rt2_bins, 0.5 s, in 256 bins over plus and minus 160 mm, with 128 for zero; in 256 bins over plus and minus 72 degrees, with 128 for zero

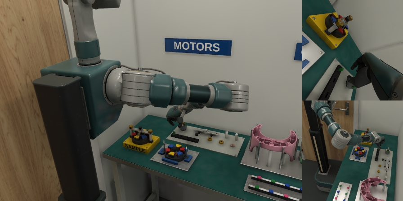R 542 -87 66, 38 2 -93, 5 100 4, 11, tips 15 28 124, 15 65 125, 6 44 74, -10 40 65, -21 38 58. Base. Camera -541 -541 737, 80 44 -41, 46 -89 -7

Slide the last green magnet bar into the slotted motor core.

0 119 130 123 128 128 127 224 128 128 128 128 128 128 128 128 128 128 128 128 128 128 129 128 128 128
